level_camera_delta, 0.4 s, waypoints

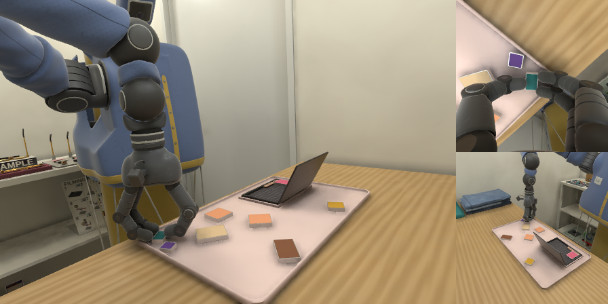R -151 248 491, 0 100 1, -99 -1 12, 17, tips 0 -21 159, 15 19 160, -15 18 160. Camera 260, -1 18 98, 100 7 0

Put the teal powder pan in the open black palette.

R501498501500500500485t500502499i500498499m500498499
